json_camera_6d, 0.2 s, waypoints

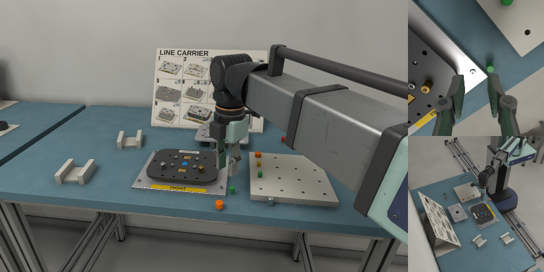R 56 73 632, 0 89 46, 67 34 -66, 27. Base. Camera 1279, 0 -89 -46
{"arm": {"position": [0.056, 0.073, 0.632], "rotation": [0.741, -0.310, 0.596, 0.672, 0.341, -0.657], "gripper": 0.027}, "base": [0.000, 0.000, 0.000]}

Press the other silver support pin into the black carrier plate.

{"arm": {"position": [0.108, 0.090, 0.602], "rotation": [0.481, -0.404, 0.778, 0.877, 0.222, -0.427], "gripper": 0.027}, "base": [0.000, 0.000, 0.000]}
